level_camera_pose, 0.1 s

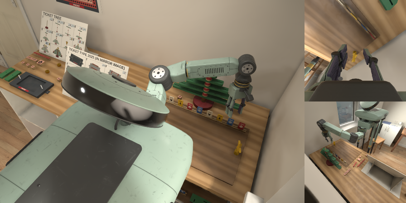R 389 806 694, 2 99 -17, 97 2 23, 46. Base. Camera 986, 0 73 69, 100 0 0
R597701424502599483597502523046 B500500500

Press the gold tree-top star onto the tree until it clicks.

R600706413500598479600501506046
